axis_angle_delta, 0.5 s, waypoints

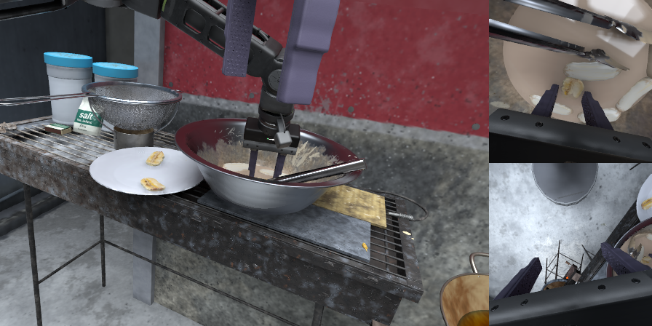R 459 -55 1153, 0 0 -100, 0 100 0, 110. L 666 259 888, 17 29 -94, -88 47 -1, 44. Camera 337 -301 1179, 41 83 -38, 91 -38 14

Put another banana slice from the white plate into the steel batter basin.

right position: 0.0 0.0 0.0
left position: -1.6 0.4 3.3; rotation: 0.95 -0.31 -0.01 2.6; gripper: 4.8
